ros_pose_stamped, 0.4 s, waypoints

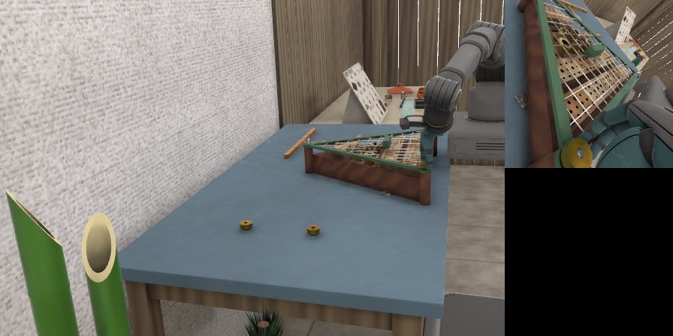R 213 431 104, 0 -1 -100, 18 -98 1, 26, tips 12 20 104, 19 63 106, 5 53 103. Base. Camera 142 1722 491, 36 -89 -28, -93 -36 -8
pose: {position: {x: 0.2133, y: 0.4312, z: 0.1039}, orientation: {x: 0.996, y: 0.089, z: -0.001, w: 0.006}}
gripper: {position: 0.0258}
thumb: {thumb_x: 0.0124, thumb_y: 0.0196, thumb_z: 0.1044}
index: {index_x: 0.0191, index_y: 0.0628, index_z: 0.1058}
middle: {middle_x: 0.0046, middle_y: 0.0531, middle_z: 0.1028}
base: {forward: 0.0000, left: 0.0000, turn_left: 0.000}

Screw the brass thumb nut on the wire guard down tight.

pose: {position: {x: 0.2147, y: 0.4314, z: 0.1031}, orientation: {x: 0.996, y: 0.092, z: 0.000, w: 0.002}}
gripper: {position: 0.0393}
thumb: {thumb_x: 0.0133, thumb_y: 0.0127, thumb_z: 0.1043}
index: {index_x: 0.0201, index_y: 0.0648, index_z: 0.1058}
middle: {middle_x: 0.0054, middle_y: 0.0650, middle_z: 0.1054}
base: {forward: -0.0001, left: -0.0002, turn_left: 0.000}
